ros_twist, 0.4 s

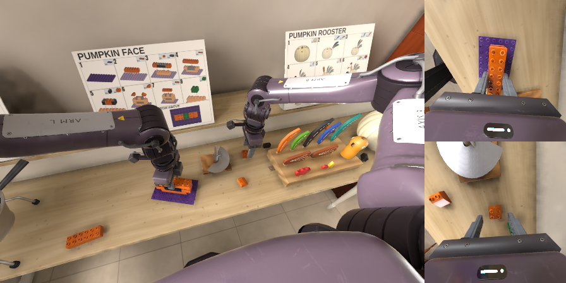R 483 -321 46, -1 0 -100, 97 -24 -1, 56. L 431 8 69, 1 0 -100, 88 -47 1, 31. Base. Camera 129 -29 606, 61 -22 -76, -34 -94 0

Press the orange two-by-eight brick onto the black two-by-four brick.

right_twist: {linear: {x: 0.000, y: 0.004, z: 0.000}, angular: {x: 0.00, y: 0.00, z: 0.00}}
right_gripper: {position: 0.056}
left_twist: {linear: {x: 0.000, y: 0.000, z: 0.000}, angular: {x: 0.00, y: 0.00, z: 0.00}}
left_gripper: {position: 0.000}
cmd_vel: {linear: {x: 0.000, y: 0.000}, angular: {z: 0.000}}
